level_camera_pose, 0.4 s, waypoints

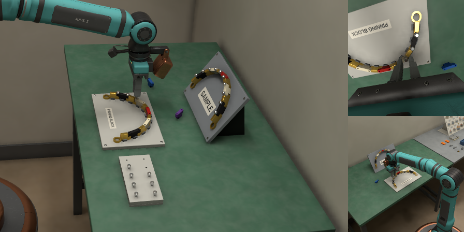R -36 964 1650, 0 100 0, -22 0 98, 17. Camera 1027, 5 54 84, 100 -9 0
R491741663500600500478500598017

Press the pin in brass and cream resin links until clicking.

R491742663500600500478500598000
